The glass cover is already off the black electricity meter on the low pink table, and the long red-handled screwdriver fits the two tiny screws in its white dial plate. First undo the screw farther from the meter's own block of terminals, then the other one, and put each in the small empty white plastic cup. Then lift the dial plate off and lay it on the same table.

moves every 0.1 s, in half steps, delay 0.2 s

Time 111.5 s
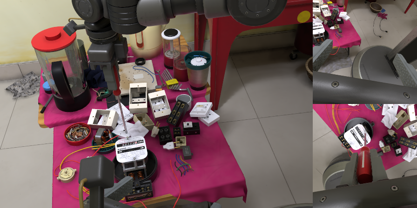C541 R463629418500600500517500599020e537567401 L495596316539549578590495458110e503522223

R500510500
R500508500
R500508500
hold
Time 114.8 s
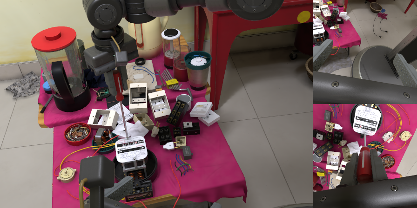C541 R465633417500600500426500433020e538567406 L495596316539549578590495458110e503522223

R501500505500394500500
R500500504500394500500
R499500506501392498500
R499500506501392498500
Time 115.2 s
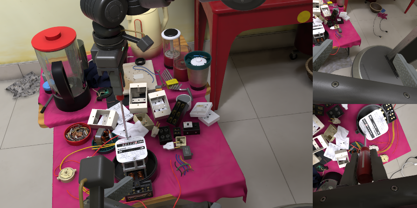C541 R466633418500600500497500400020e534565413 L495596316539549578590495458110e503522223

R497500505500396500500
R498500503500422500500
R499500502500450500500
R500500500500474500500
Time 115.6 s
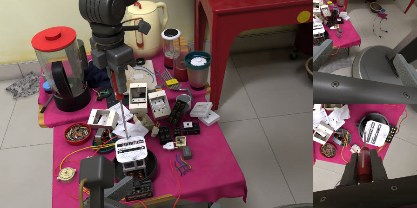C541 R465633419500600500570500428020e529560424 L495596316539549578590495458110e503522223

R500498500
R500492500
R500486500
R500484496500504500500
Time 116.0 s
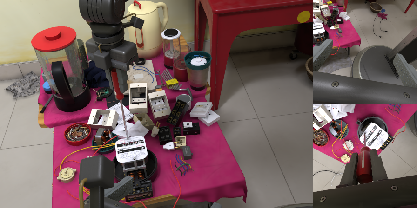C541 R465632419500600500585500448020e528559428 L495596316539549578590495458110e503522223

R502484492500512500500
R504486481500534500500e507520446
R506488471500560500500e518534399
R516492458501580498500e539540376
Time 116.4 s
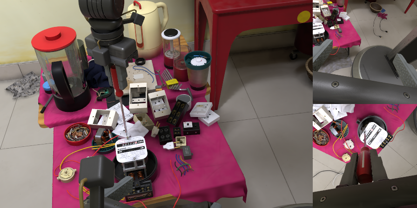C541 R465629418500600500583500444020e527559426 L495596317539549578590495458110e503522223

R520494451501590498500e552534394
R521500450501594498500e553524431
R518504450502594501500e547516461
R514506457502588501500
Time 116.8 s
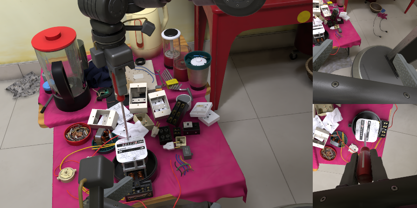C541 R468628410500600499542499409020e534566404 L495596316539549578590495458110e503522223

R509508466500578500500
R506510478498558499500
R503508488499532502500
R500506496499514502500
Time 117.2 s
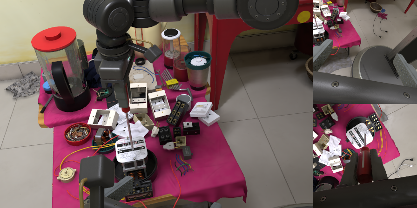C541 R471629401500600500478500402020e543569398 L495596317539549578590495458110e503522223

hold
hold
hold
R500504500
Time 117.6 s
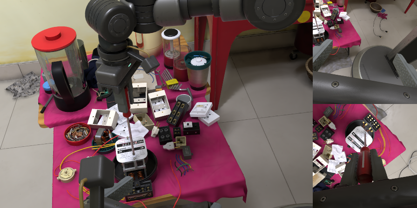C541 R471630400500600499463499407020e544569398 L495596317539549578590495458110e503522223

R500512500
R500514500
R500510500
R500508500
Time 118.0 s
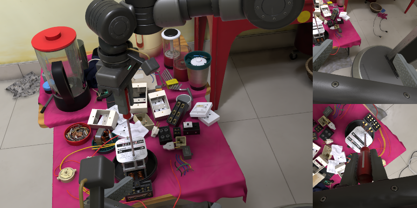C541 R471632400500600500463500407020e544569399 L495596316539549578590495458110e503522223

R500508500
hold
hold
R500504500500500500500
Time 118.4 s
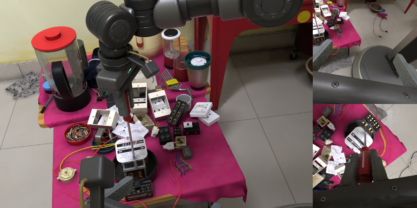C541 R471633400500600500463500407020e544569401 L495596316539549578590495458110e503522223

hold
hold
R502498501
R502496501
R500496500
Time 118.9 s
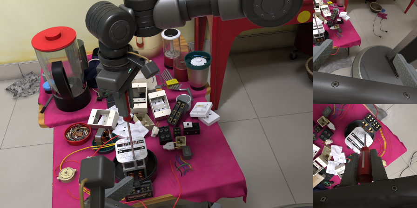C541 R471633399500600500463500407020e544569401 L495596316539549578590495458110e503522223

hold
R500502500
R500506500
hold
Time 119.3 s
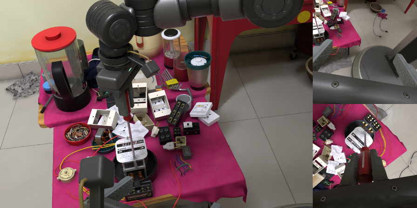C541 R471633400500600500463500407020e544569401 L495596316539549578590495458110e503522223

hold
R500500500
hold
hold
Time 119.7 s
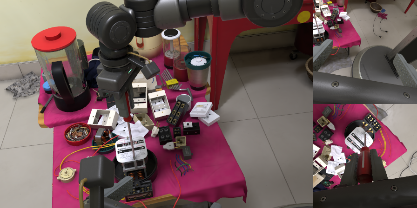C541 R471634400500600500463500407020e544569401 L495596316539549578590495458110e503522223

Re507500497
Re513502489
Re516504489
Re516504489
hold
